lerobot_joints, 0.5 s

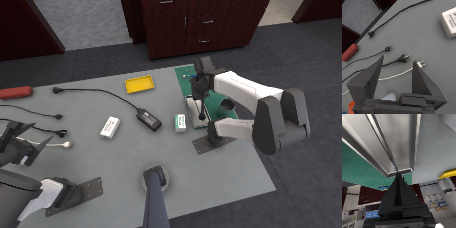R joints -1 -33 150 31 93 10, 276 -303 38, 53 -5 -85, 19 98 6, 2. L joints -49 -24 143 43 43 72, 301 344 120, 69 -32 -65, -71 -49 -51, 75. Camera -96 -25 628, 49 -19 -85, -37 -93 0
{"right_j1.pos": -0.9, "right_j2.pos": -32.7, "right_j3.pos": 149.6, "right_j4.pos": 31.0, "right_j5.pos": 92.6, "right_j6.pos": 10.0, "right_grip.pos": 2, "left_j1.pos": -49.1, "left_j2.pos": -23.8, "left_j3.pos": 143.4, "left_j4.pos": 42.7, "left_j5.pos": 42.8, "left_j6.pos": 71.8, "left_grip.pos": 100}

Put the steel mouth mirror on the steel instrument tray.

{"right_j1.pos": -0.3, "right_j2.pos": -30.6, "right_j3.pos": 154.1, "right_j4.pos": 23.7, "right_j5.pos": 94.2, "right_j6.pos": 10.1, "right_grip.pos": 0, "left_j1.pos": -49.2, "left_j2.pos": -23.8, "left_j3.pos": 143.4, "left_j4.pos": 42.7, "left_j5.pos": 42.8, "left_j6.pos": 71.8, "left_grip.pos": 100}
